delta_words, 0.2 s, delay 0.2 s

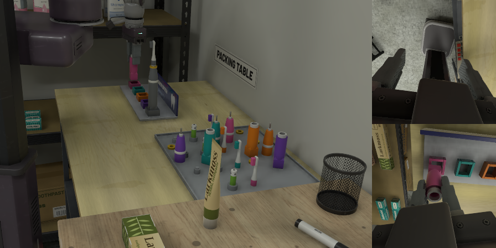R -171 434 1605, -1 100 1, 56 1 -83, 26. L -540 223 1413, 0 100 0, 100 0 -5, 94. Base. Camera 549, 2 39 92, 100 -5 0

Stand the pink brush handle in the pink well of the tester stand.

R right 4 down 15 near 5 tipaway 0 close 26 L right 0 tipaway 0 B500500500
